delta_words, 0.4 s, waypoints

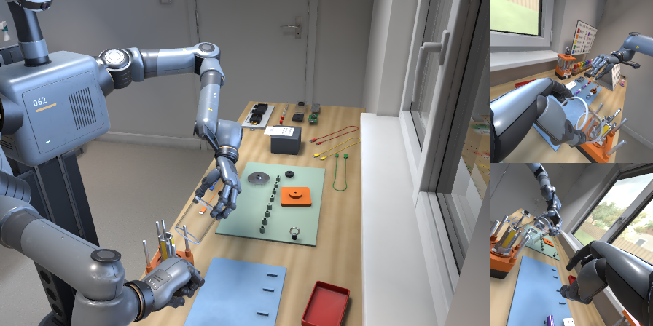R -135 619 588, 31 87 39, 55 -50 67, 18, tips 17 23 123, 26 70 125, 6 44 75, -13 40 67. L -115 608 857, -59 65 -49, -64 -1 77, 69, tips 17 -6 124, 28 -90 125, 6 -91 124, -14 -42 56. Base. Camera 797, -2 49 87, 100 3 0

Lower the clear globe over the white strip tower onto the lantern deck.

R left 1 close 1t500500500i500500500m500500501r500500500 L left 16 up 59 near 14 tipaway 17 ccw 2 tipright 17 close 15t500485500i499507500m500508499r500500500 B500500500
